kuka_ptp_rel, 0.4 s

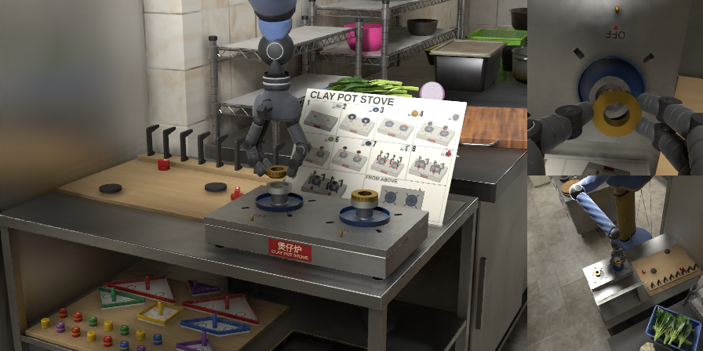R joints 64 98 -90 94 -64 1 24, 416 -869 937, 0 0 -100, 45 89 0, 46, tips 0 -35 176, 15 34 178, -15 33 178. Torso joints 866. Base. Camera -1323 -909 1450, 96 4 -29, 4 -100 -2

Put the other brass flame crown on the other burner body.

PTP_REL {A1 -0.84, A2 0.17, A3 -0.84, A4 -0.26, A5 1.68, A6 0.18, A7 -0.38}
GRIP(31.4)
